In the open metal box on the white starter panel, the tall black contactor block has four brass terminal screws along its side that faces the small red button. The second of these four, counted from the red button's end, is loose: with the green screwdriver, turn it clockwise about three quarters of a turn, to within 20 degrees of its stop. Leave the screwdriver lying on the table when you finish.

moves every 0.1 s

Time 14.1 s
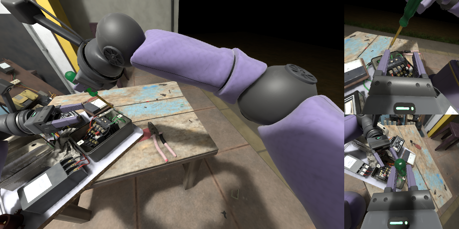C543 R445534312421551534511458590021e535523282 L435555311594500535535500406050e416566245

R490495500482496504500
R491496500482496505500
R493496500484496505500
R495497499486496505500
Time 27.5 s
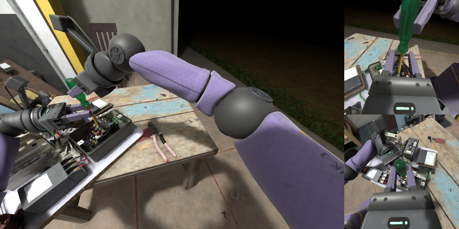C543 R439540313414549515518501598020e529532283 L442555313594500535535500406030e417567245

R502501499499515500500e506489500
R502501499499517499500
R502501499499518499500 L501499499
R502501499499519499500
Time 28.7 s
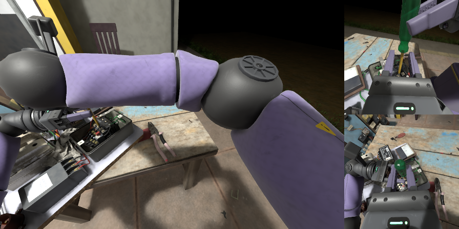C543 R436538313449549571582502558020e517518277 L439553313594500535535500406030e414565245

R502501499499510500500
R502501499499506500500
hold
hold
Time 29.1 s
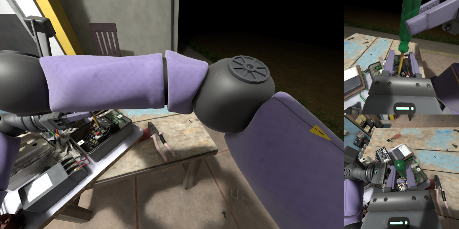C543 R437538313456549575587502549020e514517275 L439553313594500535535500406030e414565245

L501499498500500500470
hold
hold
L501499499
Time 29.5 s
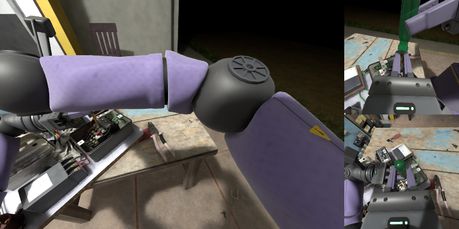C543 R437538313456549575587502549020e514517275 L439553313594500535535500406005e414566245

hold
hold
R501501499499500500511
hold
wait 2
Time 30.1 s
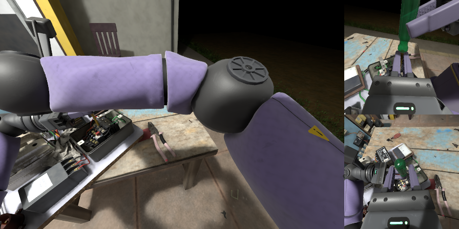C543 R437538313456549575587502549030e513518275 L439553313594499535535500406005e414565245

R502499499500499500500
R502499499500496500500
R501499499500493500500e508500503
R501499498500489500500
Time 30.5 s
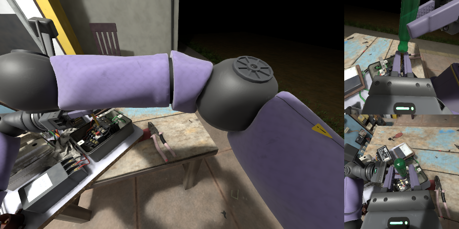C543 R437539313453550573585502553031e516517276 L439553313594499535535500406005e414565245

R501499498500485500500
R500499499500483500500
R500499499500482500500
R501499498500482500500
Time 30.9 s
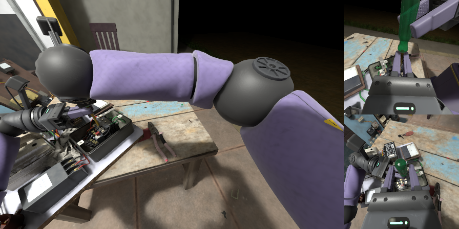C543 R440540313436550558568502573031e526521280 L442555313594500535535500406005e417567245

R501499498500482500500
R500500498500482500500
R500499498500482500500
R501499498500483500500
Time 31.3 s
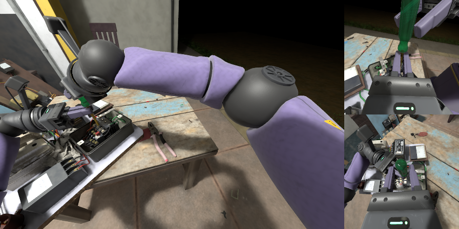C543 R439540313423550539546502589031e530524282 L442555313594499535535500406005e417567245

R501498498500483500500
R501499498500482500500
R501499498501482501500
R501499497501483501500
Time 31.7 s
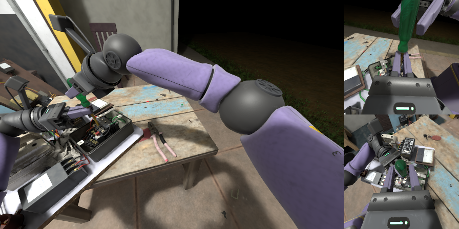C543 R439540313415550517521502598031e530529282 L442555313594499535535500406005e417567245

R501499497501484500500
R501500498501487500500
R502500498500491500500
hold
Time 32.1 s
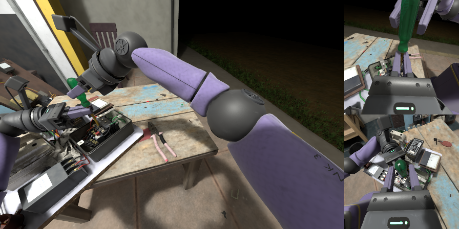C543 R439540313413550501502502600031e525532282 L442555313594499535535500406005e417567245

R501499497
hold
R502499498501500500469
hold
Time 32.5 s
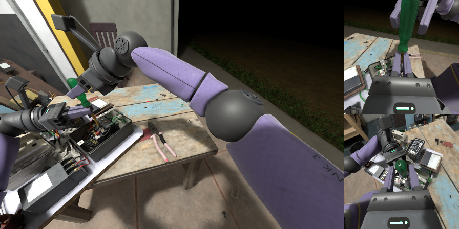C543 R439540312413550500501502600031e525532282 L442555313594499535535500406005e417567245

hold
hold
hold
hold
R501500498500501500500 L501499499500499500525
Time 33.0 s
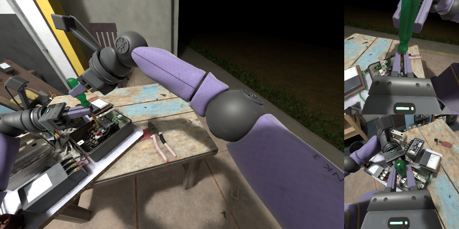C543 R439540313413550500501501600020e525532282 L442555313594499535535500406005e417567245

R501500498500504500500
R501501498499508500500 L501499499500500501500
R501501499499512500500e510495501
R501501499499514500500
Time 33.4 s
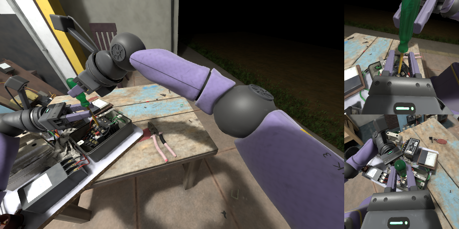C543 R439540313414549512515501599020e528530282 L442555313594500535535500406030e417567245

R502501499500516500500
R502501498500518500500
R502501499499518499500
R502502499498518499500
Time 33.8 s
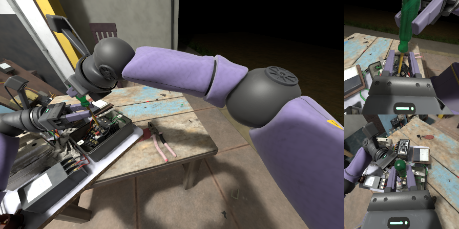C543 R439540313420549534540501592020e531524282 L442555313594500535535500406030e417567245

R502502499499518499500
R502502498499518499500
R502502499499518499500e487492495
R502502499498518500500
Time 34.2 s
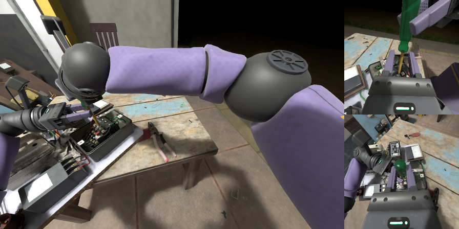C543 R436538313432549554562501578020e525517279 L438553313594500535535500406030e414565245

R502502499498517500500
R502501499499518500500
R502501499499518500500
R502501499499517500500e480497491
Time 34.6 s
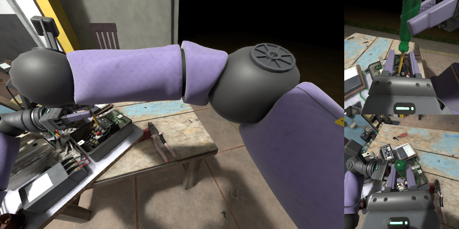C543 R437538313448549570581501559020e519515277 L439553313594500535535500406030e414565245

R502501499499516500500
R501501499499514500500
R501501499499511500500
R502501499499507501500
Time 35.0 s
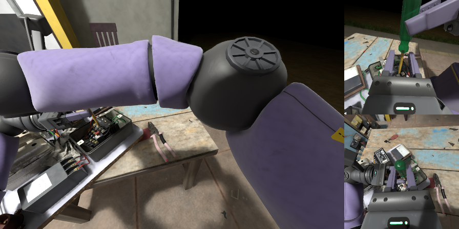C543 R440539313461549578590501544020e515515273 L442554313594500535535500406030e417567245

hold
R501501499499501500500
hold
hold
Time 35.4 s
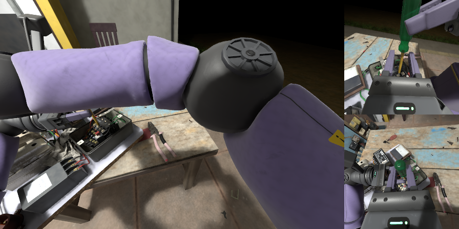C543 R440539313463549579591502542020e514515273 L442554313594500535535500406030e417567245

L501499499500500500470
hold
hold
hold
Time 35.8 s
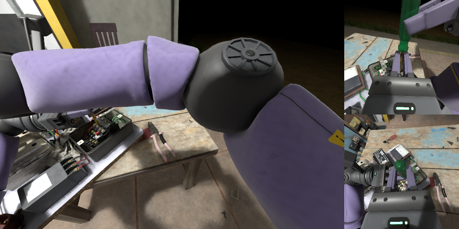C543 R440539313463549579591502542020e514515273 L442554313594500535535500406007e417567245

hold
hold
R501501498499500500511
hold
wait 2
